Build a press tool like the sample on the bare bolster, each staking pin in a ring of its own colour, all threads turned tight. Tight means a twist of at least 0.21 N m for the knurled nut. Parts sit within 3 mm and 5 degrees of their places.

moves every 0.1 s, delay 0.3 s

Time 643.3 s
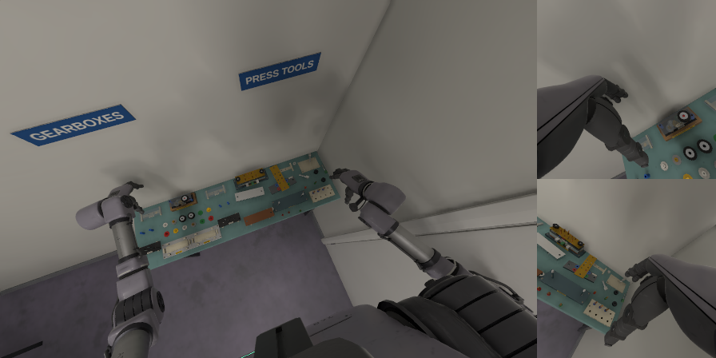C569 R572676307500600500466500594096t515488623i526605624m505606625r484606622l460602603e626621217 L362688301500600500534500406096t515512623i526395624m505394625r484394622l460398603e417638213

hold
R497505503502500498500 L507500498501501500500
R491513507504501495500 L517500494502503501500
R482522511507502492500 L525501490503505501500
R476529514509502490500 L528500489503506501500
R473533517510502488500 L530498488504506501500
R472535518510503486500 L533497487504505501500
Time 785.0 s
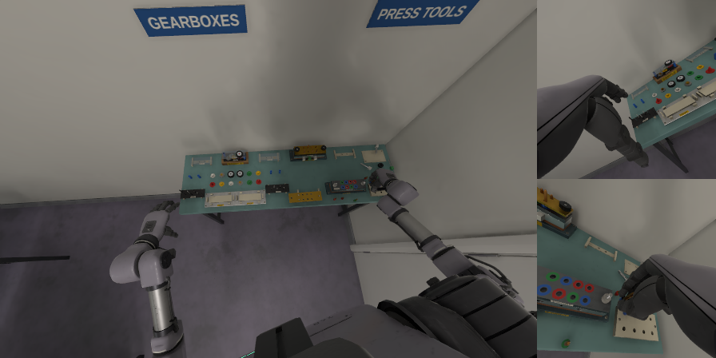C569 R622708327501600504517496598004t515537624i521556625m505555625r488543556l472540550e627626228 L411677275501597523511523403096t515512623i526395624m505394625r484394622l460398603e443651168

R490523499499494501500
R498517499
R499506500500500500500
hold
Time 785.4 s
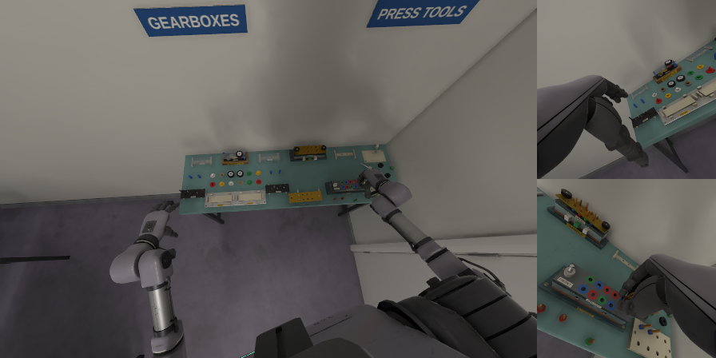C569 R610710326500600504493496600004t515537624i521556625m505555625r488543556l472540550e624629226 L411677275501597523511523403096t515512623i526395624m505394625r484394622l460398603e444651168

hold
R501503500503500500500
R502506500505500501500
R501508498504500501500
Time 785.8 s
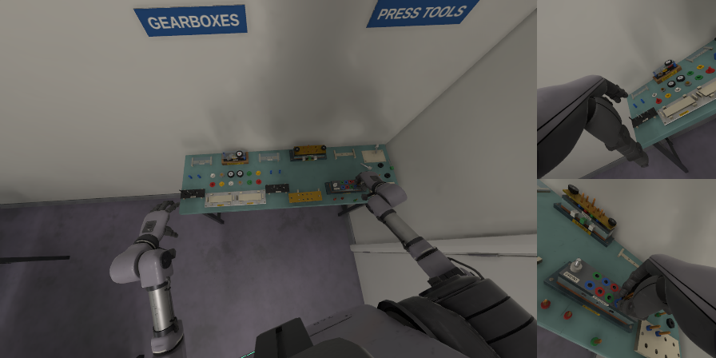C569 R609713325500600504493496600004t515537624i521556625m505555625r488543556l472540550e619632226 L411676277501597523510523403096t515512623i526395624m505394625r484394622l460398603e442650169

R500507499
hold
hold
hold
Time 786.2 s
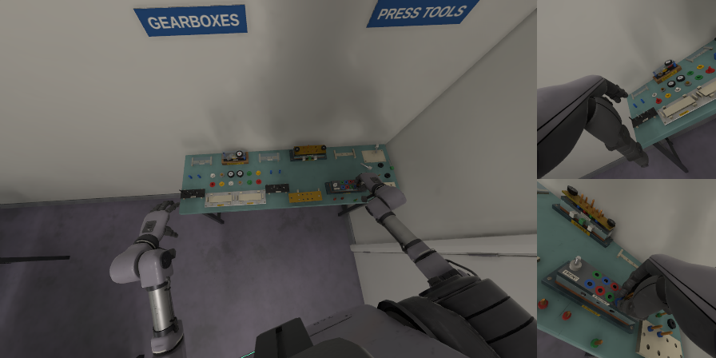C569 R609715325499600508493492599004t515537624i521556625m505555625r488543556l472540550e618633224 L411676277501597523510523403096t515512623i526395624m505394625r484394622l460398603e442650169

hold
Rt500508498m500496499
Rt500503499i500498499m500499499
Rt500499500i500501500m500501500
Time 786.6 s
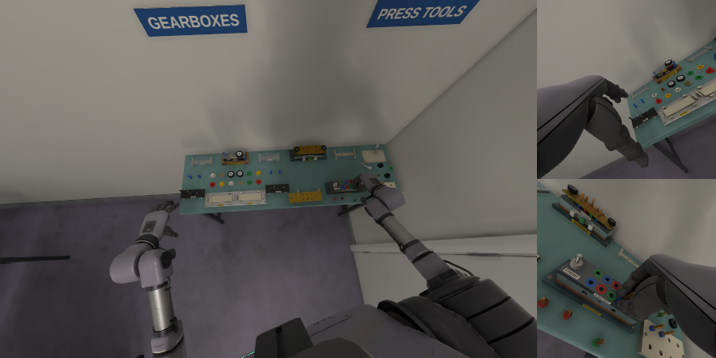C569 R609717326499600509492491599004t515537624i521556625m505555625r488543556l472540550e618634225 L411677275501597523511523403096t515512623i526395624m505394625r484394622l460398603e443651168

hold
Ri500501500m500501500
Rt500499500i500501500m500501500
Rt500497500i500503500m500503500
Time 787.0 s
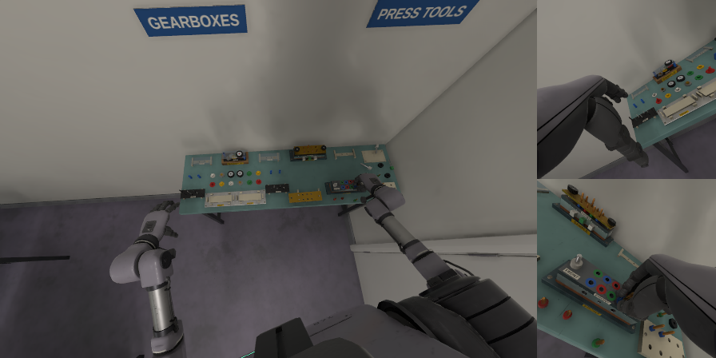C569 R609717326499600509492491599006t515535624i521557625m505556625r488543556l472540550e618634225 L411677275501597523511523403096t515512623i526395624m505394625r484394622l460398603e443651168

Rt500496500i500504500m500504500
Rt500498500m500504500r500499503l500499503
Ri500502500r500499505l500499504
R500498500r500499506l500499505
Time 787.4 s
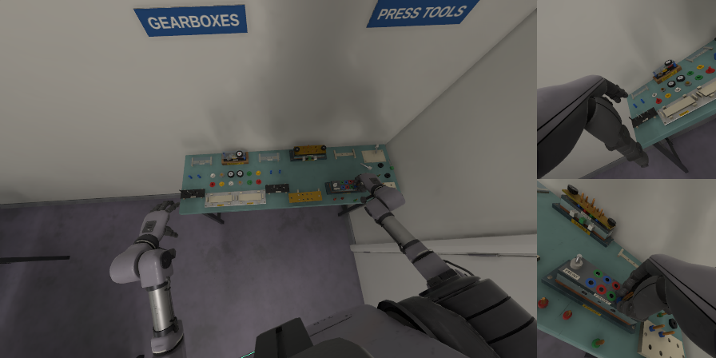C569 R609717326499600509492491599010t515534624i521559625m505558625r488543556l472540550e618634225 L411677275501597523511523403096t515512623i526395624m505394625r484394622l460398603e443651168

R501489500r500499506l500499505
R501478500r500499505l500499504
R501472500l500499503
R500473500
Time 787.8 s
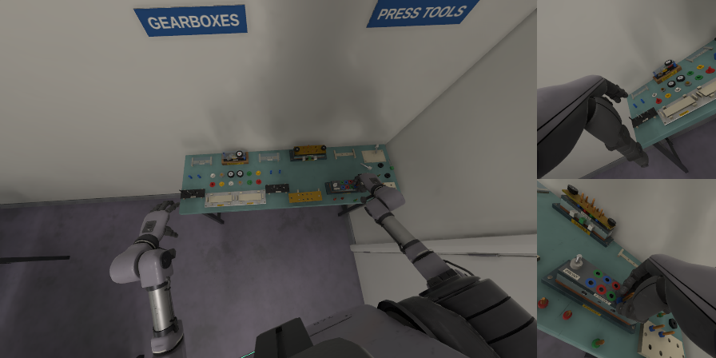C569 R609717326499600509492491599015t515532624i522562625m505562625r488541561l473539554e618634225 L411677275501597523511523403096t515512623i526395624m505394625r484394622l460398603e443651168

R499482500
Rr500500501
hold
hold
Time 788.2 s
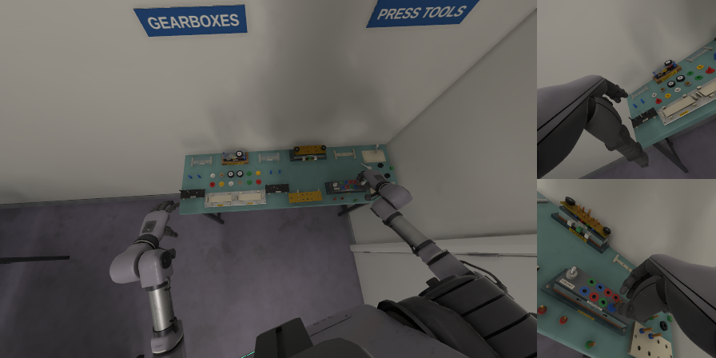C569 R610707326499600509492491599015t515532624i522562625m505562625r489540565l473538559e626627225 L411677275501597523511523403096t515512623i526395624m505394625r484394622l460398603e443651168

R510503508500498500500t500498500i500502500m500502500
R521507516499495500500m500503500
R534511525498492499500i500502500
R539514530497491499500m500501500
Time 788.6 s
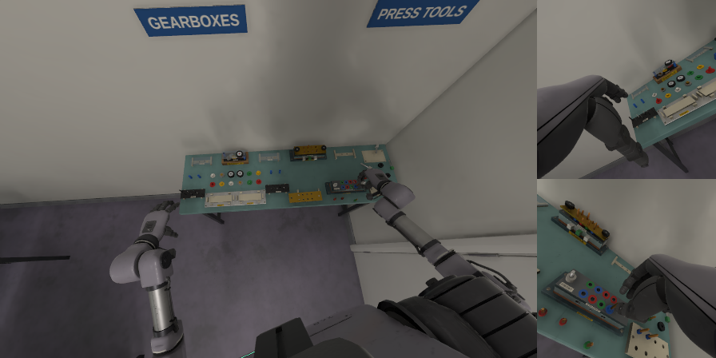C569 R610704325499600509493491599015t515532624i522562625m505562625r489540566l473538559e626624224 L411676277501597523510523403096t515512623i526395624m505394625r484394622l460398603e442650169

R539520530497492499500
R532525525498493499500
R520528515499495500500
R508525507499497500500
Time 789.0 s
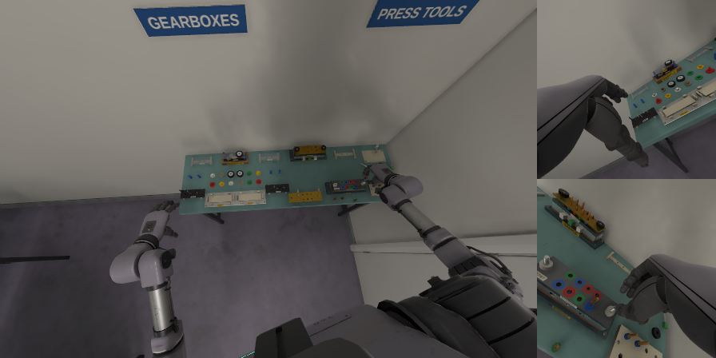C569 R622709334499600506484494599020t515530624i522564625m505564625r489540566l473538559e626624235 L411676277501597523510523403096t515512623i526395624m505394625r484394622l460398603e442650169

R502516501
R500507500500499499500
hold
R501500500
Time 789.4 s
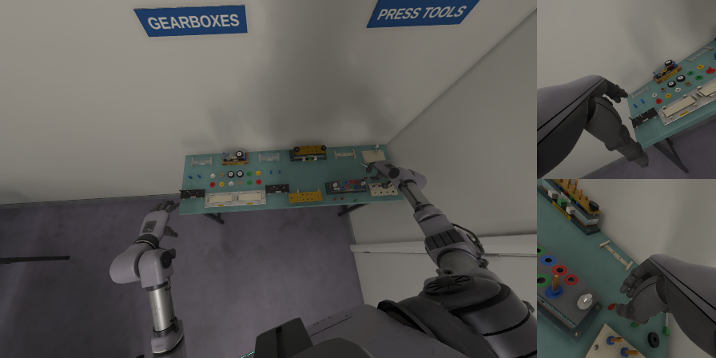C569 R630720342498600504476496597020t515530624i522564625m505564625r489540566l473538559e618630251 L411677275501597523511523403096t515512623i526395624m505394625r484394622l460398603e444651168

hold
R500501499
R499509498
R497518497499501500500
R497520498
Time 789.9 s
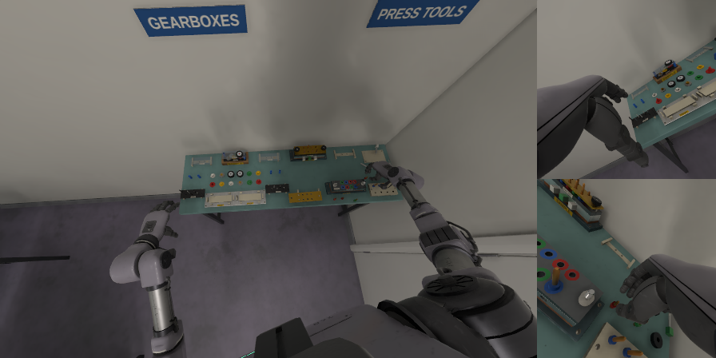C569 R630722342499600504475496597020t515530624i522564625m505564625r489540566l473538559e617630253 L411677275501597523511523403096t515512623i526395624m505394625r484394622l460398603e444651168

R498516500
R500509501
hold
hold
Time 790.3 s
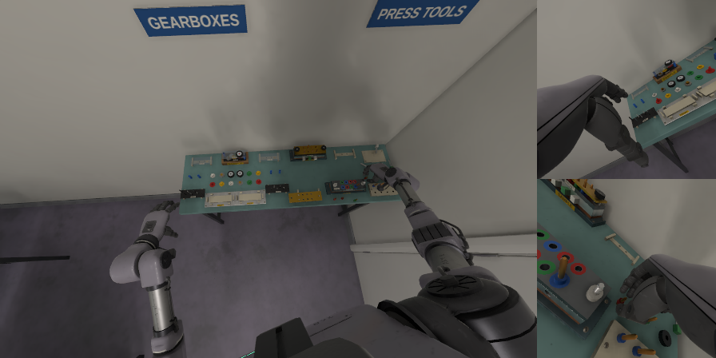C569 R630726340499600503477497597020t515530624i522564625m505564625r489540566l473538559e612631255 L410676277501597523510523403096t515512623i526395624m505394625r484394622l460398603e442650169

Rt500502500i500498500m500498500
Rt500505500i500495500m500495500
Rm500495500
Rt500504500i500495500m500495500
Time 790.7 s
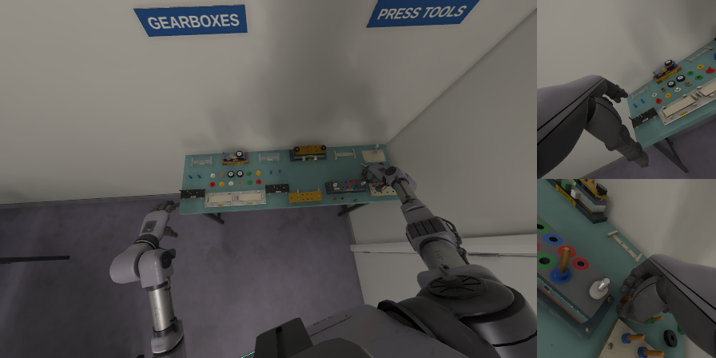C569 R630729340499600503477497597020t515530624i522564625m505564625r489540566l473538559e610632258 L411676277501597523510523403096t515512623i526395624m505394625r484394622l460398603e442650169

Rt500504500i500495500m500495500
Rt500504500i500495500m500495500
Rt500499500i499494500m500499500
Rt500502499i500499499m500498499
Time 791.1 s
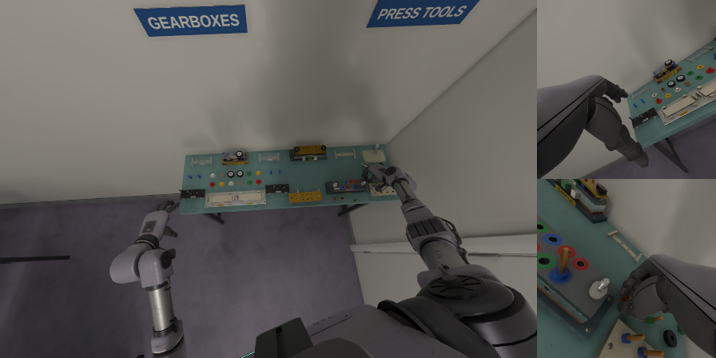C569 R630730341499600503476497597009t515535624i521558625m505558626r489540566l473538559e611633259 L411677275501597523511523403096t515512623i526395624m505394625r484394622l460398603e443651168

Rt501507498i500498499m500496498r500500499
Rt501511497i500498499r500500497l500500497
Ri500497499m500496498
Ri500496498m500495498r500500497
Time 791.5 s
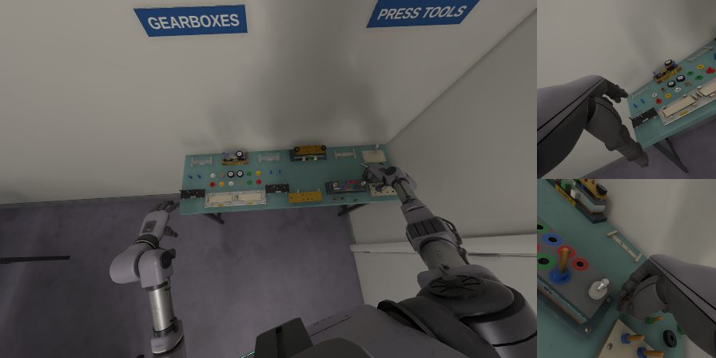C569 R630730341499600503476497597006t515535625i521555626m505556626r489540566l473538559e611633259 L411677275501597523511523403096t515512623i526395624m505394625r484394622l460398603e443651168

Ri500495498r500500497l500500498
Rr500500497l500500498
hold
R500498500i500496499r500501497l500501498
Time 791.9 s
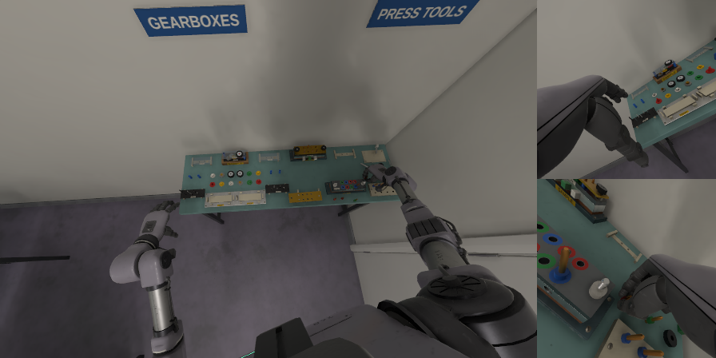C569 R630730341499600503476497597004t515537624i521555625m505556626r489540563l473538556e611633259 L411677275501597523511523403096t515512623i526395624m505394625r484394622l460398603e443651168

R500487500
R499475499500498500500
R494466496500492500500r500501498l500501498
R487465494500487500500t500509497
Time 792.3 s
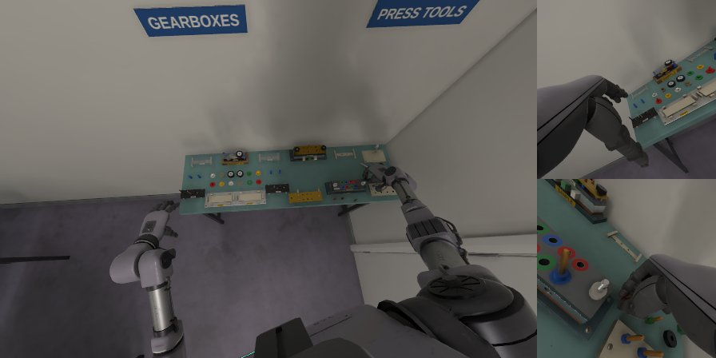C569 R629729341499600503476497597004t515537624i521555625m505556626r488541559l473538553e611633258 L411677275501597523511523403096t515512623i526395624m505394625r484394622l460398603e443651168

R482471492500483500500t500510497m500494497r500501498
R480480491500481501500t500511496i500495498l500501499
R479486491500480501500m500493497
R480490492500481501500
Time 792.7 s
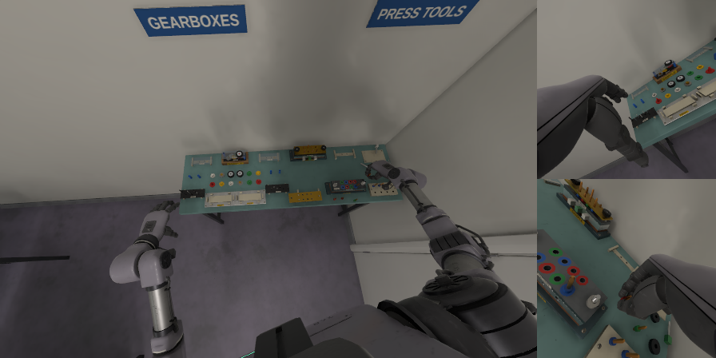C569 R626715339499600503465497594004t515537624i521555625m505556626r488542557l472539551e620627248 L411676277502597523510523403096t515512623i526395624m505394625r484394622l460398603e442650169

R480492492500481501500
R480493491500480500500
R480497492500480500500
R481504492500482501500
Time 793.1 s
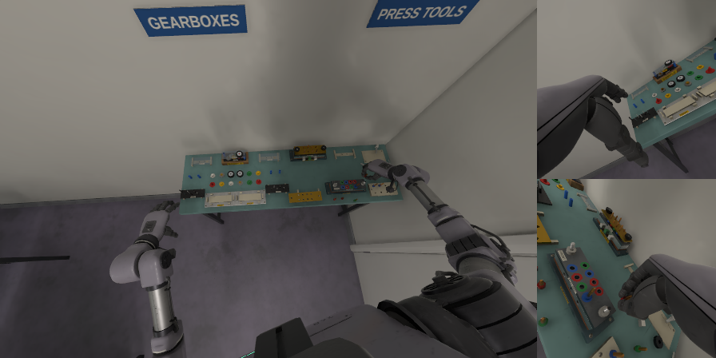C569 R618710336498600503440497580003t515537624i521555625m505556626r488543556l472540551e627622247 L411677275501597523511523403096t515512623i526395624m505394625r484394622l460398603e443651168

R487513495500487501500
R493518497499493500500
R497514498499497500500
R499506499
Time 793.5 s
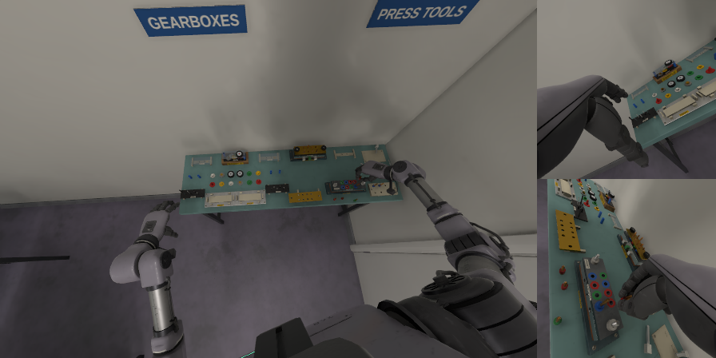C569 R610710332497600503421496562003t515537624i521555625m505556626r488543556l472540551e627622248 L411677275501597523511523403096t515512623i526395624m505394625r484394622l460398603e444651168

hold
hold
hold
hold
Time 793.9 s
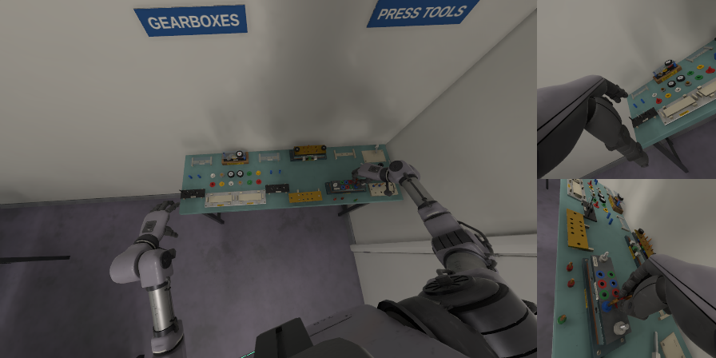C569 R609715332497600502419496558003t515537624i521555625m505556626r488543556l472540551e622627250 L411677275501597523511523403096t515512623i526395624m505394625r484394622l460398603e444651168

R500503500502500502500
R500506499504500504500
R500508499504500504500
R500507500
hold
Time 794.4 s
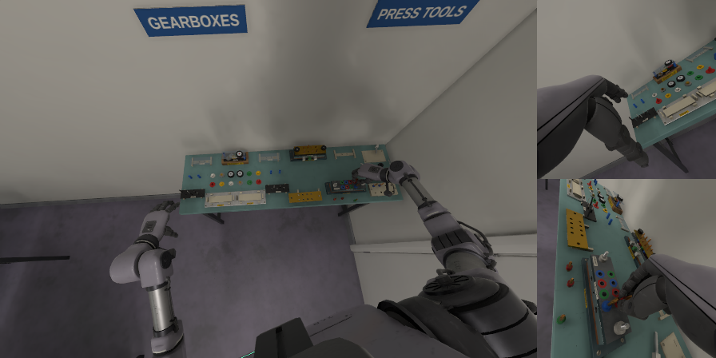C569 R609716332495600504419494558003t515537624i521555625m505556626r488543556l472540551e622627250 L411677275501597523511523403096t515512623i526395624m505394625r484394622l460398603e443651168

hold
R500500500
hold
Rt501508498i500497499m500495498
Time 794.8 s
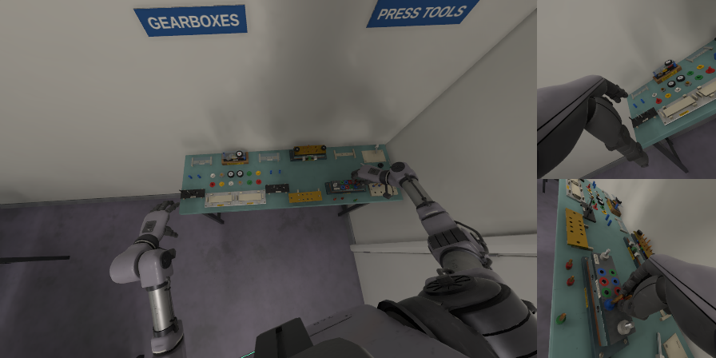C569 R609718332493600506419490558003t515537624i521554625m505556626r488543556l472540551e620628251 L411677275501597523511523403096t515512623i526395624m505394625r484394622l460398603e443651168

Rt500503499i500499499m500498499
Rt500499500i500501500m500501500
hold
Ri500501500m500501500
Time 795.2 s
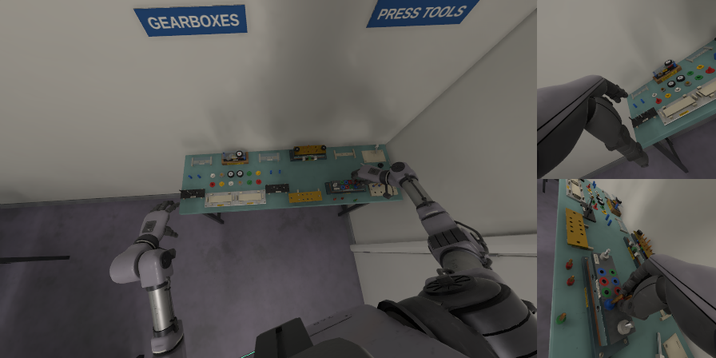C569 R609717331493600506420491559004t515537624i521555625m505556626r488543556l472540551e620627250 L411676277501597523510523403096t515512623i526395624m505394625r484394622l460398603e442650169

Rt500499500i500501500m500501500
Rt500497500i500503500m500503500
Rt500496499i500504500m500504499
Rt500496500
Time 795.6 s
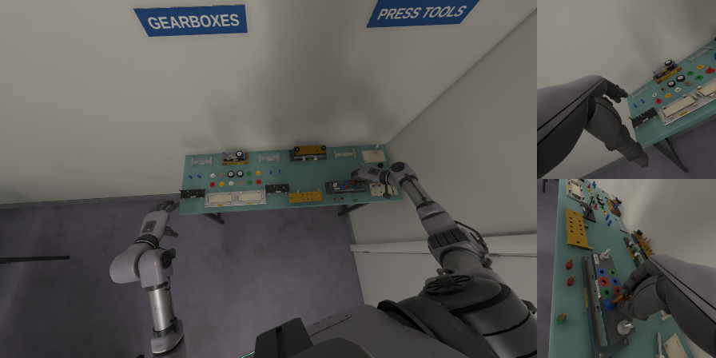C569 R609718332493600506419491558007t515535624i521556625m505558626r488543556l472540551e620628251 L411677275501597523511523403096t515512623i526395624m505394625r484394622l460398603e443651168

Rt500498500i500503500m500503500r500499502l500499502
R500499500t500500501i500502500m500501500r500499505l501498505
R500493500t500501500r500498506
R501485500r500499505l500499504
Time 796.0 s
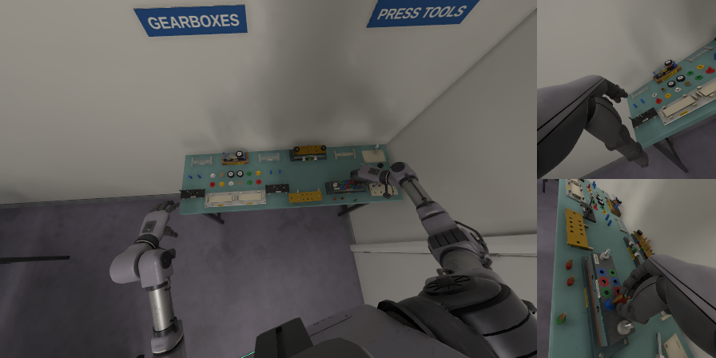C569 R609718332493600506419490558015t515531624i522560625m505562625r488543556l472540551e620628251 L411677275501597523511523403096t515512623i526395624m505394625r484394622l460398603e443651168

R501480500i500501500r500499504l500499503
R500481500r500500503l500499503
R499489500r500500503
hold
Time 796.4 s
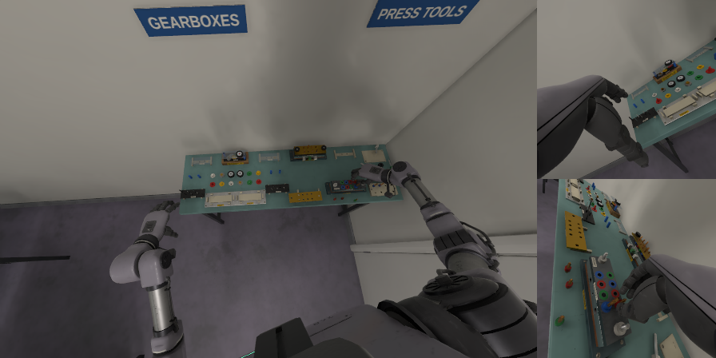C569 R609713331493600506420491559015t515532624i522562625m505562625r489541562l473538556e622625249 L411676277501597523510523403096t515512623i526395624m505394625r484394622l460398603e442650169

R500500500l500500501
hold
hold
hold
R498492498500497500500
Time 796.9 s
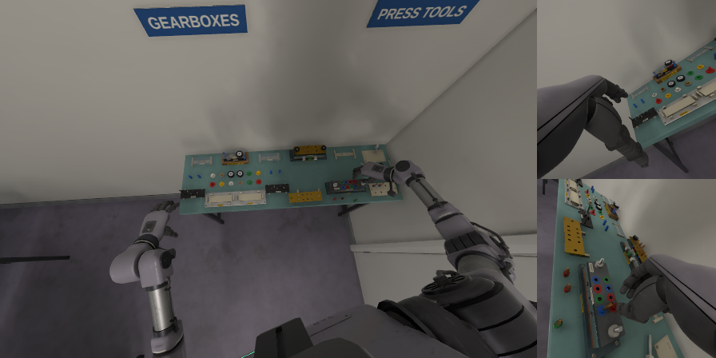C569 R609710332493600506419490558016t515532624i522562625m505562625r489540566l473537559e627622248 L411677275501597523511523403096t515512623i526395624m505394625r484394622l460398603e443651168

R495485495500494500500
R491487492500488499500
R487497490499484499500
R483503489499481500500
R483506488499481500500
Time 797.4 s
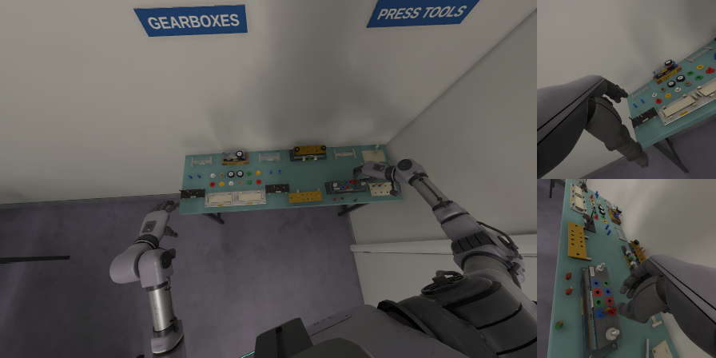C569 R608706331493600506416491553016t515532624i522562625m505562625r489540566l473537559e629620248 L411677275501597523511523403096t515512623i526395624m505394625r484394622l460398603e443651168

R485507488499481499500
R485508488499481499500
R484507489500481499500
R484507488500481499500
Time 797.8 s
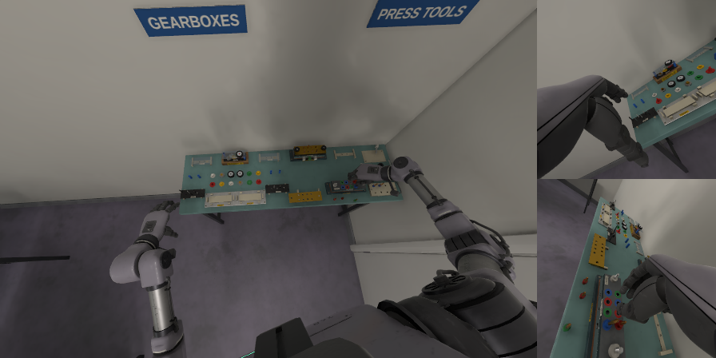C569 R602707326493600503405492530016t515532624i522562625m505562625r489540566l473537559e627622249 L411677275501597523511523403096t515512623i526395624m505394625r484394622l460398603e444651168

R484507488499481499500
R484507489499481499500
R484507489500481499500
R485508488500481499500
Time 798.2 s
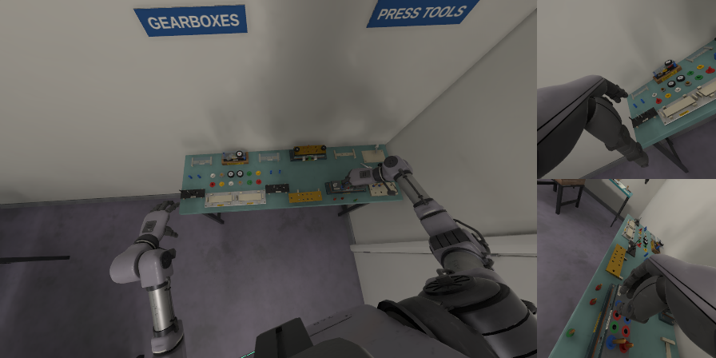C569 R595711321494600501400494503016t515532624i522562625m505562625r489540566l473537559e621627251 L411677275501597523511523403096t515512623i526395624m505394625r484394622l460398603e444651168

R484510487500481499500
R485513489500482499500
R488519491500486499500
R492521494500491499500
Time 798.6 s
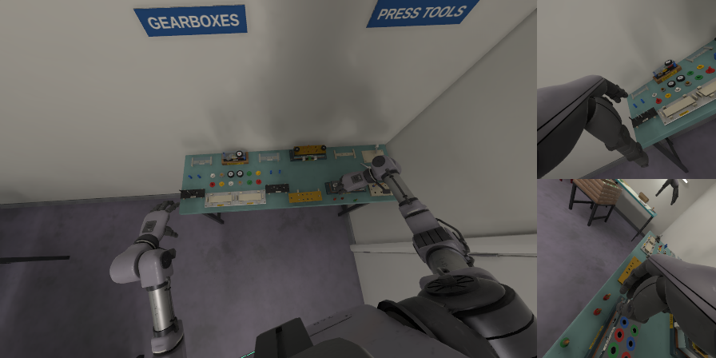C569 R589714316495600499403495476016t515532624i522562625m505562625r489540566l473537559e614633252 L411677275501597523511523403096t515512623i526395624m505394625r484394622l460398603e444651168

R496514497499496499500
hold
hold
R501500500
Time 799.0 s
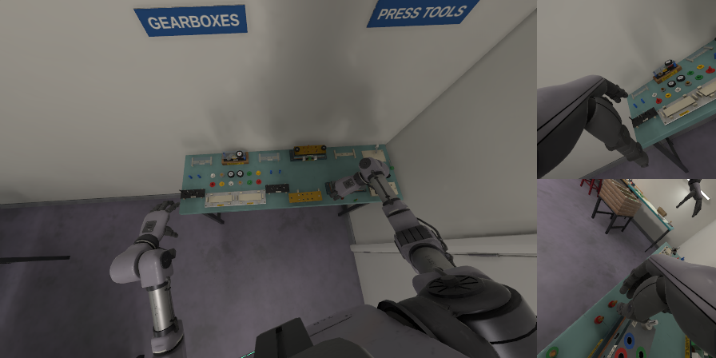C569 R585721312496600499409496459016t515532624i522562625m505562625r489540566l473537559e605639254 L411677275501597523511523403096t515512623i526395624m505394625r484394622l460398603e444651168

R501502500
R502510498501500500500
R502518497
R502520496
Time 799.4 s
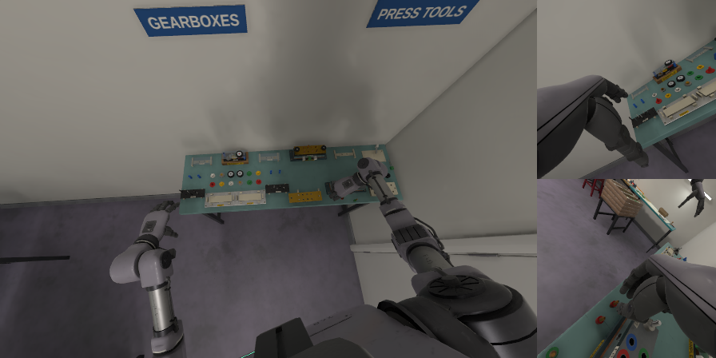C569 R585722312496600498409496459016t515532624i522562625m505562625r489540566l473537559e603639255 L411677275501597523511523403096t515512623i526395624m505394625r484394622l460398603e443651168

R501516499
R500509501
R500503500500500499500
hold
